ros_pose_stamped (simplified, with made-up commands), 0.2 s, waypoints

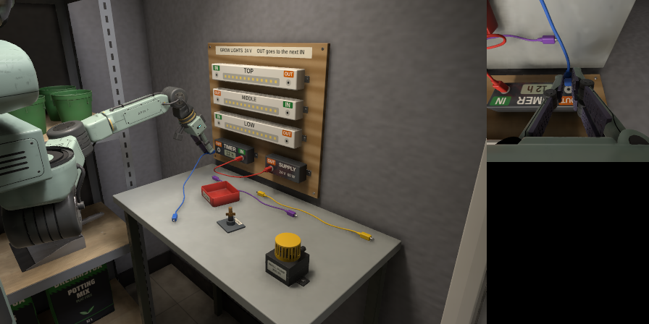R 880 303 921, 51 -5 -86, 10 99 0, 13. Base. Camera 80 -639 1323, 68 64 -35, 68 -73 -2
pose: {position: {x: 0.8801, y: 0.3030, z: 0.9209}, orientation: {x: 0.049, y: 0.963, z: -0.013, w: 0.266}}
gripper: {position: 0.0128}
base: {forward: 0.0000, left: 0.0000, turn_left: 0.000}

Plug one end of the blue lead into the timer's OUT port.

pose: {position: {x: 0.8833, y: 0.3025, z: 0.9209}, orientation: {x: 0.049, y: 0.964, z: -0.014, w: 0.262}}
gripper: {position: 0.0000}
base: {forward: 0.0001, left: 0.0000, turn_left: 0.000}
